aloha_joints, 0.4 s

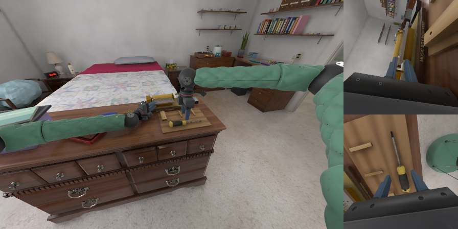R joints 104 45 -100 118 98 -85 -25, 663 -137 79, 0 0 -100, -99 -12 0, 54. L joints 79 48 -96 116 -25 -34 17, 830 47 57, 80 -59 -3, -4 -1 -100, 20. Torso joints 449. Base. Head -6 35. Camera 143 -9 461, 81 -8 -58, -10 -100 0
[1.379, 0.832, -1.679, 2.019, -0.436, -0.591, 0.293, 0.18, 1.816, 0.782, -1.752, 2.059, 1.719, -1.487, -0.437, 0.49, 0.449, 0.000, 0.000, 0.000, -0.098, 0.619]

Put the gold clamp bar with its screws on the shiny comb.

[1.476, 0.863, -1.708, 2.091, -0.316, -0.654, 0.245, 0.18, 1.817, 0.782, -1.752, 2.059, 1.720, -1.487, -0.437, 0.49, 0.449, 0.000, 0.000, 0.000, -0.097, 0.619]
